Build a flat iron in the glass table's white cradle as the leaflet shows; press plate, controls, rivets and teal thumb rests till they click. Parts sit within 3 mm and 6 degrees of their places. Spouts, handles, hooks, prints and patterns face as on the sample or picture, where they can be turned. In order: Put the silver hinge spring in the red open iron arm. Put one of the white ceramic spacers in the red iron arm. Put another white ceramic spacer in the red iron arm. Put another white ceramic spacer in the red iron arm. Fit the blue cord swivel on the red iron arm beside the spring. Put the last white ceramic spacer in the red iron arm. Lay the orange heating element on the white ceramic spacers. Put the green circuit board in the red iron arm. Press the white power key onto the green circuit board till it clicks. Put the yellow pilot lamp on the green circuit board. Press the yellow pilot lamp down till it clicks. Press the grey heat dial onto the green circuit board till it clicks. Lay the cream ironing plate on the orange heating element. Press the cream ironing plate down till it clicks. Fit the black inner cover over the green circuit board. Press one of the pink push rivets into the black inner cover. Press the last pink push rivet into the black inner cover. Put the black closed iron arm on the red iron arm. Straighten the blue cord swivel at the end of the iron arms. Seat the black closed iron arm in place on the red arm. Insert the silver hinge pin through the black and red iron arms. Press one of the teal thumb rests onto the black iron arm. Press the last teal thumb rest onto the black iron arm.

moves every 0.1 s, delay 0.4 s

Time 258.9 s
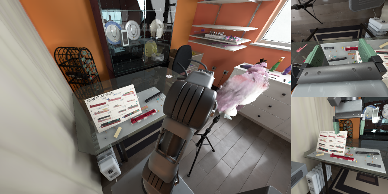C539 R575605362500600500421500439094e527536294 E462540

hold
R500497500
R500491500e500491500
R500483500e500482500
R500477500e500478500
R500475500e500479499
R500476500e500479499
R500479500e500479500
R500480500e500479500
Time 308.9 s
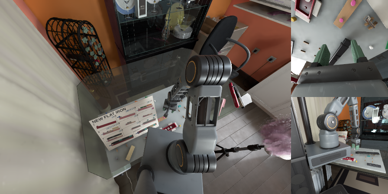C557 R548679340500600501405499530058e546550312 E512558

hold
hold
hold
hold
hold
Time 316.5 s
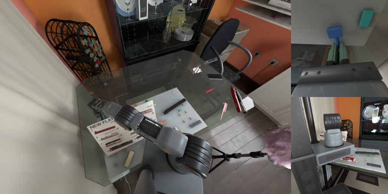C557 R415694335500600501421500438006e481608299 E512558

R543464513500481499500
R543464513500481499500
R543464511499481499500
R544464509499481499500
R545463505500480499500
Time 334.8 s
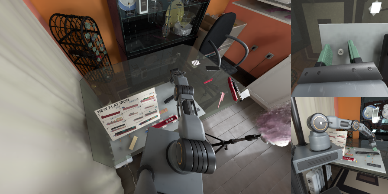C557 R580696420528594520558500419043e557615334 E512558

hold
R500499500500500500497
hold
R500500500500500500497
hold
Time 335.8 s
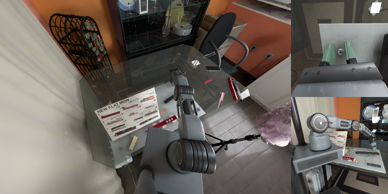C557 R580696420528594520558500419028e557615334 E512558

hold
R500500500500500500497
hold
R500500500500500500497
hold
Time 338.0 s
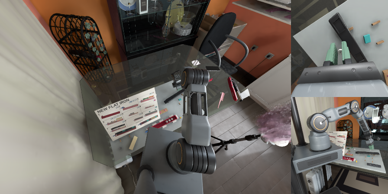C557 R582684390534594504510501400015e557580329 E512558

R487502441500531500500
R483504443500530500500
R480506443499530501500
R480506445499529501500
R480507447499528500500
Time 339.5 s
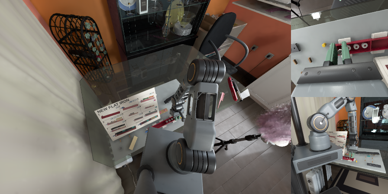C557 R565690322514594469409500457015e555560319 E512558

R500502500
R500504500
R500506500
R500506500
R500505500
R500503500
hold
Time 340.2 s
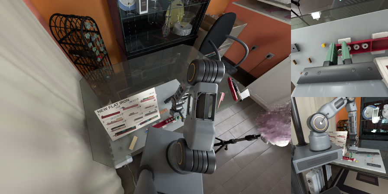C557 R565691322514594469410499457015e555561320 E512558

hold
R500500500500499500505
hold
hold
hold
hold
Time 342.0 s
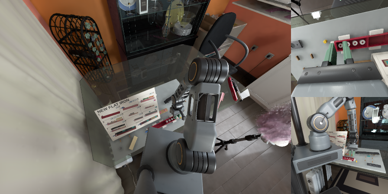C557 R564684325514594470410500457020e554556316 E512558

R477499558505506501500
R478499558504506502500
R478499558504505502500
R474499556505505501500
R469500554506506501500
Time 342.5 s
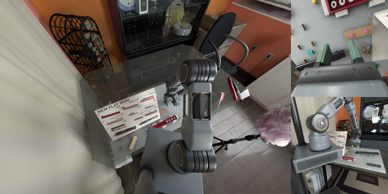C557 R553681354510596475406501466052e548561320 E512558

R460501544506507502500
R452503532506507502500
R445505513507507501500
R442506495507507501500
R443506481506507501500
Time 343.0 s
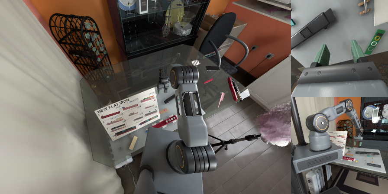C557 R539680384505598482403501476059e542576328 E512558

R446507474505506501500
R447507470504505501500
R451507471504505501500
R459508476504504501500
R469511481503503501500
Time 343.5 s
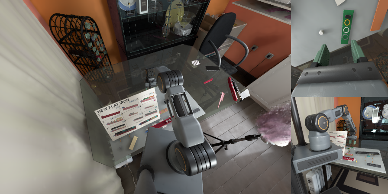C557 R510682388501600493401500489059e528581327 E512558

R482513489
R495513497500501500500
R500508500
hold
hold
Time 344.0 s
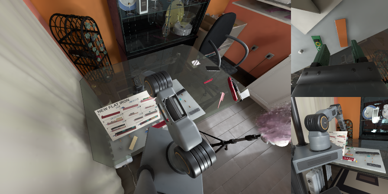C557 R486687375500600500400500497059e514578320 E512558

hold
R501504501500499500495
R501509501
R501514501
R500516500
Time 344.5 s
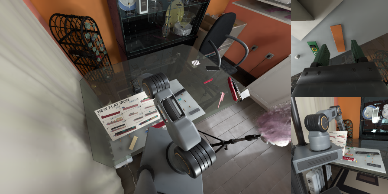C557 R485690374500600500400500498059e513581321 E512558

R500514500500500500495
R500510500
R500504500500500500495
R500501500
R500500500500500500495
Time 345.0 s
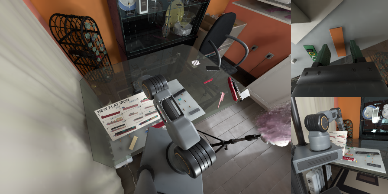C557 R485697374500600500400500497050e512585322 E512558

hold
R500500500500500500495
hold
R500500500500500500495
hold
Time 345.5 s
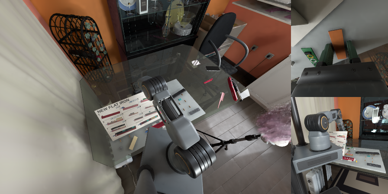C557 R485699374500600500400500497039e512587322 E512558

R500500500500500500495
hold
hold
hold
R501494500500500500495
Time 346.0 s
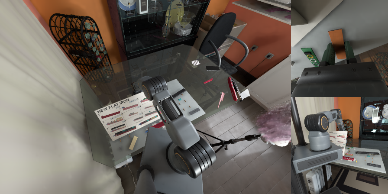C557 R485699374500600500400500497027e512587322 E512558

R501487500
R502476501500499500500
R506469504500497500500
R522473514500490500500
R540484523500482500500
R549492529499478500500
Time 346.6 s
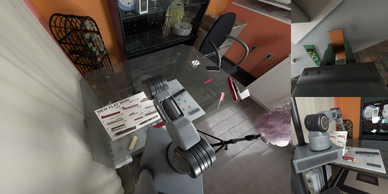C557 R485695374500600500400500497027e512585322 E512558

R552495530500476500500
R552496529500475500500
R553496526500474500500
R553497517501472500500
R551498505501470500500
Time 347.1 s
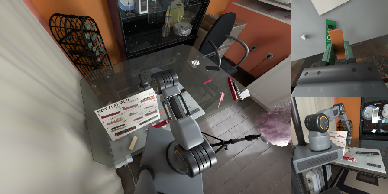C557 R502684385500600500405500469027e522578324 E512558

R546498489500469499500
R538499474500469499500
R530500459500470500500
R524500448500471500500
R519501443500473500500
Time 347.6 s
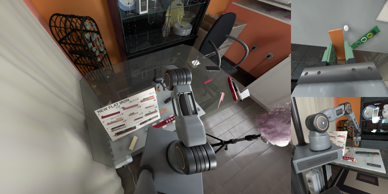C557 R531683393499600500433499426027e537579329 E512558

R515502442499475499500
R513502441499476499500
R513502441500476500500
R514502441500476500500
R514502442499477500500
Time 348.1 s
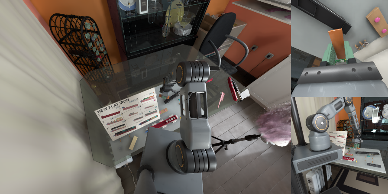C557 R545683368499600501480500402027e546564322 E512558

R513502443499477500500
R511503448499479500500
R508510463499485500500
R505518480500491500500
R502518492
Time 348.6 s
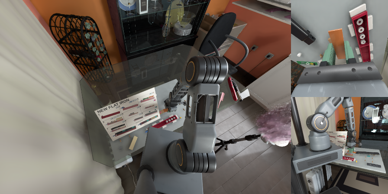C557 R552684336500600500524500403027e550553314 E512558

R500513497
R500507500
hold
hold
R500500500
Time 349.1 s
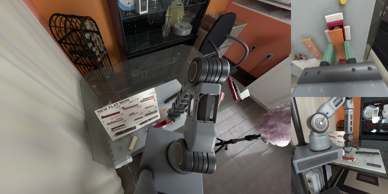C557 R555691322500600500543500410027e554556316 E512558

hold
R500502500
R500504500
R500506500
R500506499
R500504499
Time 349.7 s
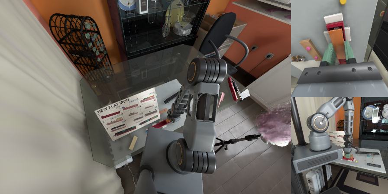C557 R555692322500600500543500410027e554557317 E512558

hold
hold
R500501500500500500510
R500501500500500500505
hold
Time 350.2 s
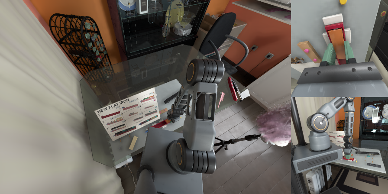C557 R555694322500600500543500410027e554560319 E512558

hold
hold
hold
hold
hold
R500495500
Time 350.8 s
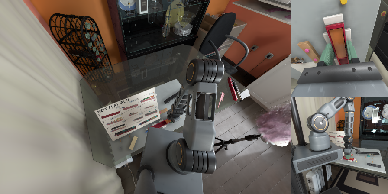C557 R555694322500600500543500410035e554560319 E512558

R500488500
R501476500500501500500
R503467501500504500525
R507466503500512499500
R512469506500519497500
R515471507500523496500
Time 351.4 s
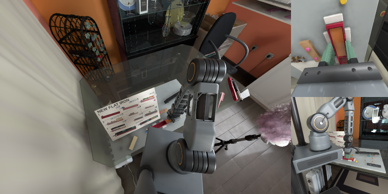C557 R555692322500600500543500410032e554557317 E512558

R516472509500527496500
R513475512499530496500
R509479516499531496500
R502485520498531497500
R496490524497531497500
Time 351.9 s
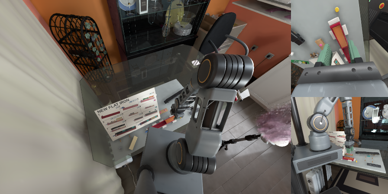C557 R560675324503600500519500402049e555543302 E512558

R490495528496531497500
R486498530496531498500
R484500531496531498500
R484500532496530498500
R483500533496531498500
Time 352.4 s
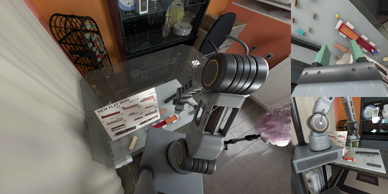C557 R563665333508599493462497407057e554540298 E512558

R483500532496531499500
R483500532496531499500
R483500532496531498500
R483500532496530498500
R483500532496531499500
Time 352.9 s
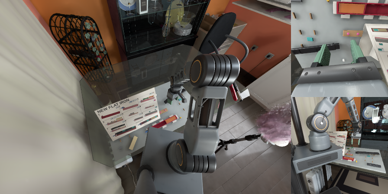C557 R555664350505598481418493444057e550548308 E512558

R483501531496531499500
R482502528496531499500
R480503524496530499500
R479505520496530500500
R477507515496531501500
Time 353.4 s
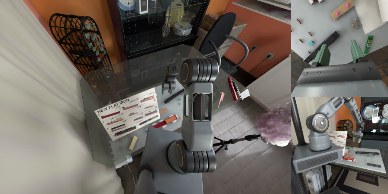C557 R545664368494596473400494499057e548559319 E512558

R476509511497532502500
R475511506498531502500
R473513501497531502500
R471515496497531503500
R471517492498531504500
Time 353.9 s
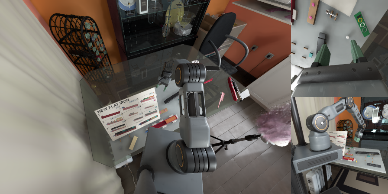C557 R534666380479594472416497555057e546570325 E512558

R470517489499531504500
R470517489499531504500
R472518490499529504500
R476521491499526503500
R483520493499518502500
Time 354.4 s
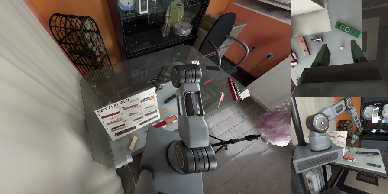C557 R519674380462591485461498592057e543571326 E512558

R492517496499508502500
R498511499500502501500
R501505501
R500501500
hold
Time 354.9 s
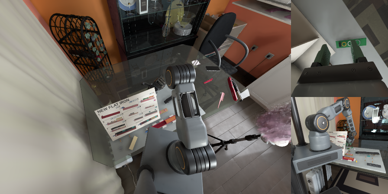C557 R506684375454589505509500600057e536571325 E512558

hold
R500504500500500500493
R500509500
R501514500
R501516500
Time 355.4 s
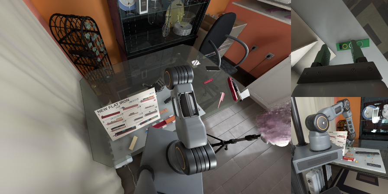C557 R505688375454588505511500599057e536573326 E512558

R500513500
R500509500500500500493
R500505500
R500501500500500500493
hold
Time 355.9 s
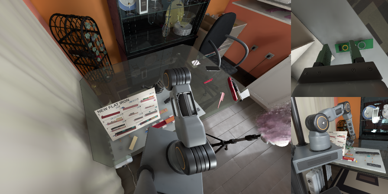C557 R505694375454588505511500599050e536577327 E512558

R500500500500500500493
hold
R500500500500500500493
hold
R500500500500500500493
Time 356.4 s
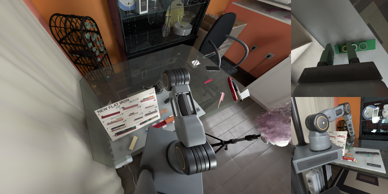C557 R505695375454588505511500599031e535579328 E512558

hold
R500500500500500500494
hold
R500500500500500500497
hold
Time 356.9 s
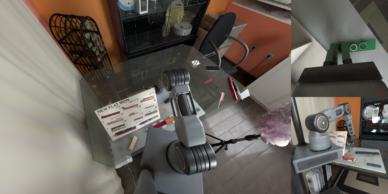C557 R505696375454588505511500599015e535579328 E512558

hold
hold
R500494500
R501487500
R502477500
R506470502500497500500
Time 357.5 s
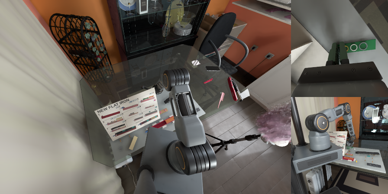C557 R505696375454588505511500599006e535579328 E512558

R521474510500489500500
R540485517500480500500
R551493519500474500500
R555496515500472500500
R552498500499471500500
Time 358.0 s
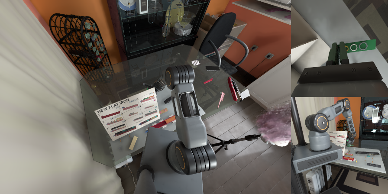C557 R507685376453588504507500600006e537572326 E512558

R548499485499470500500
R539499468500471500500
R533499455500471500500
R529500448500472500500
R527500445500473500500
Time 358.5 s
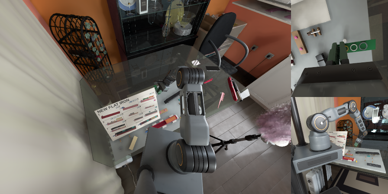C557 R534682380457588480458500591006e551578329 E512558

R527500444500474500500
R526500444500474499500
R526500445500473499500
R524500445500473500500
R516500447500471500500
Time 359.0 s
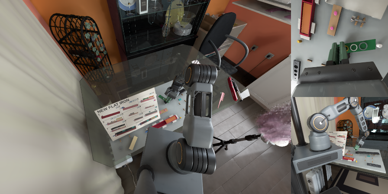C557 R552681355472588462418499558006e558570325 E512558

R502500452500470500500
R481501461500470499500
R464502471500471499500
R455502479499473500500
R454504484499476500500
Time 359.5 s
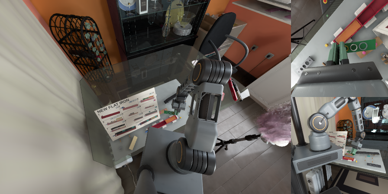C557 R563681327495588453400499510006e560560318 E512558

R467511490500484500500
R481518495500492501500
R492518498500497501500
R497513500
R499507500
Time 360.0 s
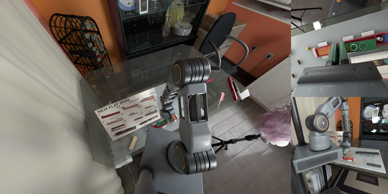C557 R544683314519588457408500461006e540556316 E512558

hold
hold
hold
R501502500
R501504500
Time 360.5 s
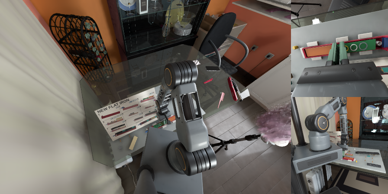C557 R541690313520588458410500456006e533562319 E512558

R500506501500501499500
R500506501
R500507500500500500500
R500507500
R500504500
hold
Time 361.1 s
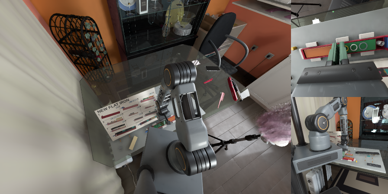C557 R541692313520588457410500457006e533564320 E512558

hold
R500500500500500500506
R499500500
hold
hold
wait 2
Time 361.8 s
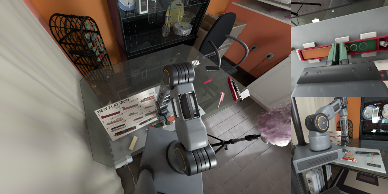C557 R541694313520588457410500457006e533566321 E512558

hold
R500495499
R500488500
R501478502
R505471506501498501540
R516476520504495502540
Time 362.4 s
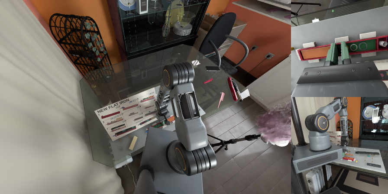C557 R541694313520588457410500457012e533566321 E512558

R527485536506492504540
R531494547507489505540
R527499550508488505500
R515501554509488506500
R501501559509487507500
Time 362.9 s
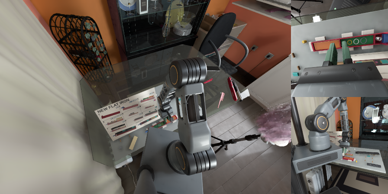C557 R545683319520590462412500453021e537556316 E512558

R485502557508487507500
R472502552508488507500
R466502549507488508500
R465502549507488508500
R465503548507489507500
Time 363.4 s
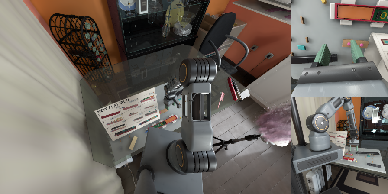C557 R553682348515597480425499434057e546558318 E512558

R465503546506490507500
R471506537505492506500
R479510527504494505500
R488513515503496503500
R495512505
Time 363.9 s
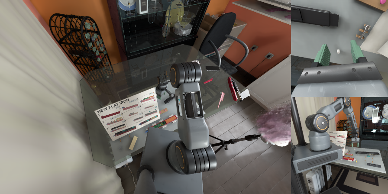C557 R536683375505600495441499419057e540567323 E512558

R499507500
hold
hold
hold
R500504500500500500470
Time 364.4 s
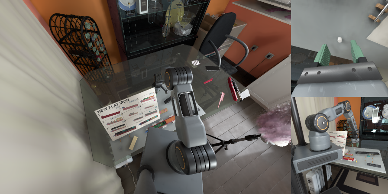C557 R528688385500600500448500415057e537576327 E512558

R500509500
R500514500
R499517500
R499514500
R500509500
R501504500
